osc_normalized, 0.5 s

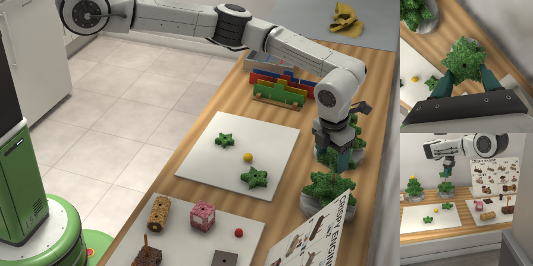R 941 102 181, 10 14 -98, 81 -58 0, 62. Base. Camera 972 -904 971, -29 75 -60, 93 36 0

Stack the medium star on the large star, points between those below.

[-0.002, 0.000, -0.315, 0.000, 0.000, 0.000, -0.24, 0.000, 0.000, 0.000]
